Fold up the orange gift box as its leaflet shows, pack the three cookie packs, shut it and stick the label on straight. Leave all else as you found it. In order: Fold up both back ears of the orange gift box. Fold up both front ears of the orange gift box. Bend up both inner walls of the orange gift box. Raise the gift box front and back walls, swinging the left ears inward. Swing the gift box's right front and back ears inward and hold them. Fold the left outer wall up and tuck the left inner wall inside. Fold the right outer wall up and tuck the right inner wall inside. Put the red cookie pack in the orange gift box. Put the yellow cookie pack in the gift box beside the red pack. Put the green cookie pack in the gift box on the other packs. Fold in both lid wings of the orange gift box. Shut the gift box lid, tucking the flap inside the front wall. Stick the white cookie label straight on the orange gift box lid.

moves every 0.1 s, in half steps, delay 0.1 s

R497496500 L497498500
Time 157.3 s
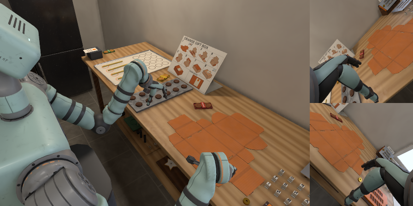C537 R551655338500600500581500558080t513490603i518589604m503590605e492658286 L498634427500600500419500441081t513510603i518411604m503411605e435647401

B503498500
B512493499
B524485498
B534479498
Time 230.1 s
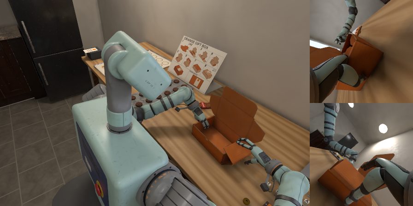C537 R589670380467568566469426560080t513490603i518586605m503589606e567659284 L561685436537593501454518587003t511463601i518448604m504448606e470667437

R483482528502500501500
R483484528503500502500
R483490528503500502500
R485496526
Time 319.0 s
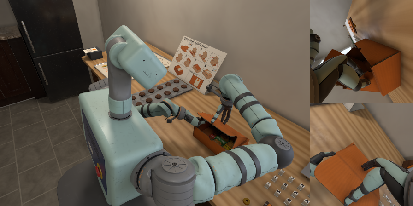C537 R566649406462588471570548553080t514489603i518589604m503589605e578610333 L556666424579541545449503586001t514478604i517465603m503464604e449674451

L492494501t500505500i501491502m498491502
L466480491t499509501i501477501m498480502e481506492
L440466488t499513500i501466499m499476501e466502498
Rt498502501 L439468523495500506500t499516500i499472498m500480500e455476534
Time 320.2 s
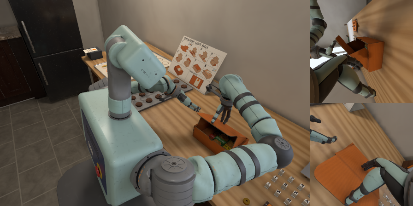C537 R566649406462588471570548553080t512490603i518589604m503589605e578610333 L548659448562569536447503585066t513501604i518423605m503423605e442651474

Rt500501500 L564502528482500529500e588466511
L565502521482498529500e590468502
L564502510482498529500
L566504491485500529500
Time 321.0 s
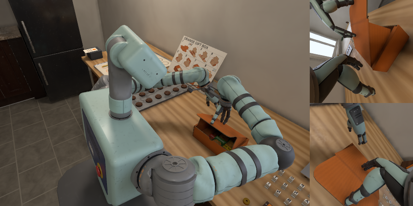C537 R566650406467591474572542555080t512489603i518589604m503589605e578610332 L576665447523596513445502584064t513499604i518423605m503423605e482637470

R483518486516500480500e504530482 L554528423492498514500
R483516489516500480500t501503501e502532484 L546536419495500506500
R482516491516500480500t501503501 L534538422
R483518492515500481500t502504501 L509526446
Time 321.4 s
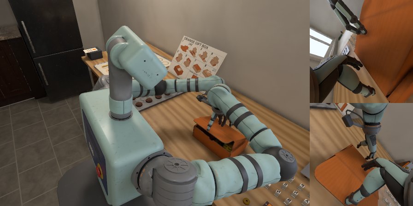C537 R563654404481597485577524559080t512490603i518589604m503589605e579616327 L588672430513599508445501584064t513499604i518423605m503423605e499636458

R485520490515500481500 L487514474
R483522492515500481500t501504501 L486506492
R485522493515500481500 L492502497i501500500
R489520494514500483500t500502500 Li502500500
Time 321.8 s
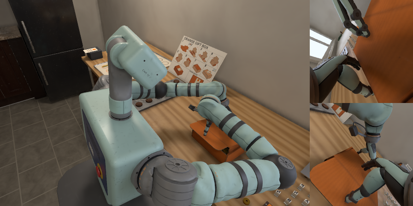C537 R560659402496600496579506561080t514493604i518589604m503589605e579620324 L587675425513599508445501583064t513499604i517422605m503423605e500639455

R492518494512500484500
R492518494511500486500
R489518494512500484500
R491518495515500481500
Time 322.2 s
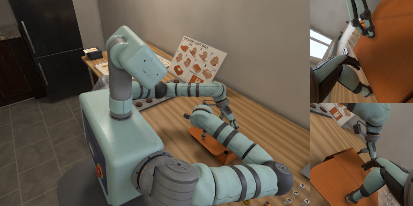C537 R559664402508600506579491561080t514494603i518589604m503589605e579626323 L587675425513599507445501583064t513499604i517422605m503423605e499639455

R494518495516500480500 Li502501501
R494520495516500480500
R495520496517500478500
R495516496517500478500 Li502502500
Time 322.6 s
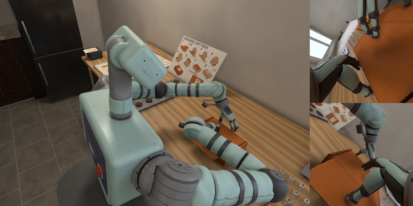C537 R558668401523596517576471559080t514493603i518589604m503589605e577633321 L587675424513599507445501583064t513499604i518421606m503423605e499639455

R497516498515500481500
R501514498512500484500 Li502502500
R503508500509500489500
R502496501497500500500
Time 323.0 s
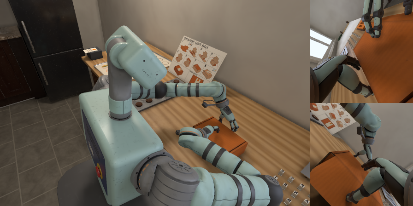C537 R559670401534590527571457555080t513495603i518589604m503589605e575638320 L587675424513599507444501583064t513499604i518422605m503423605e499639455

R503484502487500513500
R503478502485502519500e509468507
R503474502485500519500 Li501502500
R502474501485500519500
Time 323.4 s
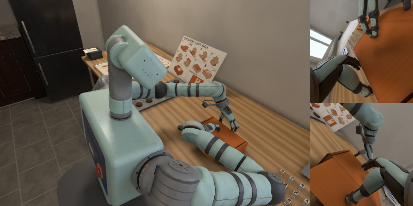C537 R559667401525595519575469558080t514493603i518589604m503589605e576635320 L587675424513599507445501583064t513499604i518422605m503423605e499639455

R502472501484500520500t499501500
R506468505481500524500
R511466509479500527500t499498501
R513464510478500528500t499496500
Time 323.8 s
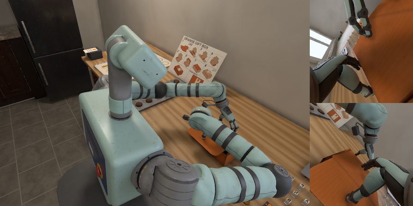C537 R560662402508599506579490561080t513494603i518589604m503589605e578628322 L587675424513599508445501583063t513499604i518424605m503423605e499639455

R514462508478500528500t500496500 Li500499500
R514464508478500528500
R511466509480500525500
R506476505488500516500
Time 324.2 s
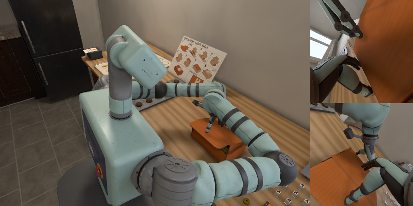C537 R563655404486598489578517560080t513490603i518589604m503589605e579618325 L587675424514599508445501583064t513499604i518423605m503423605e499639455

hold
hold
hold
hold
hold
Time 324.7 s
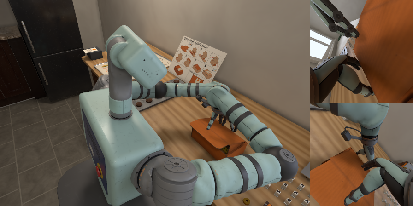C537 R563653404482597486577523559080t513490603i518589604m503589605e579615327 L587675425514599508445501583064t513499604i518423605m503423605e499639455

hold
Li500499500
hold
Li499500500
hold
R495496496
R485490480505496494500
R473486463511494486500 L498496499i501500500
R468484457515492484500
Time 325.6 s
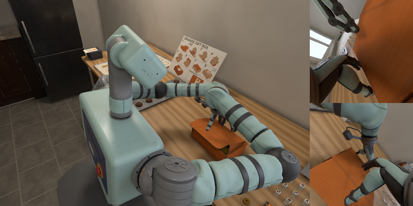C537 R562652402486598488577519561080t513490603i518589604m503589605e580615325 L587675425514599508445501583064t513499604i517422605m503423605e499639455

R470484458515492484500
R477500471512496484500e502514481
R486516486511500486500 L498498499
R489522494510500487500
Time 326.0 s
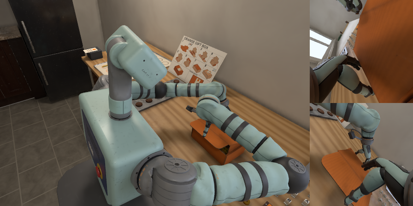C537 R556651395498600499576502565080t513490603i518589604m503589605e581615318 L587675424514599508445501583064t513499604i518422605m503423605e499639455

R492522497510500487500
R499516502506500492500
R508506506
R514504508
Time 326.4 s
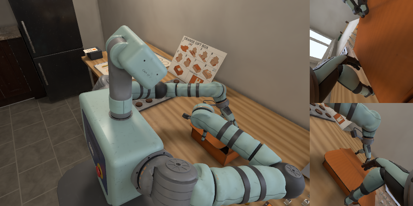C537 R557656395506600504576493565080t513490603i518589604m503589605e581620318 L587675424514599508445501583064t513499604i518422605m503423605e499639455

R514504508
R508500506
hold
R500498500t499506502
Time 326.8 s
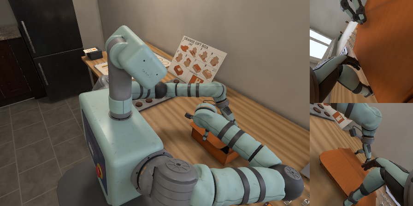C537 R559657396505600504576493565080t513485602i518589604m503589605e580622317 L587675424513599508445501583064t513499604i517422605m503423605e499639455

hold
R500498500501500498500t499507503
R505502504505500494500t499508503
R509506507512500489500t499509503
R512508507514500486500t499511504
R514508508512500484500t498514505
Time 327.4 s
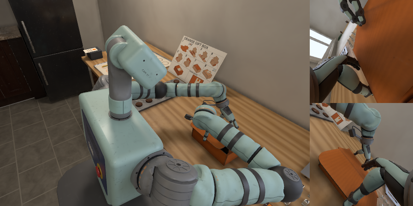C537 R560657397509599508575488565080t513483601i518589604m503589605e580624317 L587675425513599508444501583064t513499604i516422605m503423605e500639455

R514510508511500486500t498515505
R514510508513500487500t498517505 Li503500500
R512510507513500487500t499515504
R511510506511500486500t499514504 Li504500501
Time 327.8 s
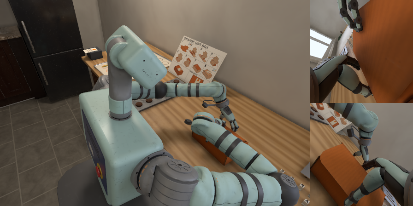C537 R563660399519597517573475563080t512487602i518590604m503589605e579629315 L587675425513599508444501583064t512499604i516423605m503423605e500639455

R512506507507500491500
R514502508504500495500 Li504500500
R514500508502500497500t500508502i500498501m501499500 Li504500500
R511500509502500497500t500505501
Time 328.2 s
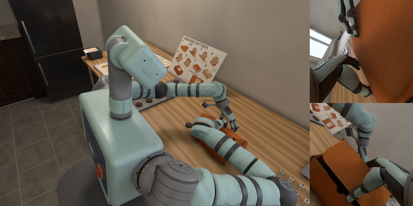C537 R566661401526594522571466562080t512494605i518590604m503590605e578631314 L587675425513599508444501583064t513499604i517422606m503423605e500639455

R511498509t500503501 Li503500500
R512496507499500502500t500502500
R512496507t500501500i500501500
R511496509499500502500t500501500 Li501500500
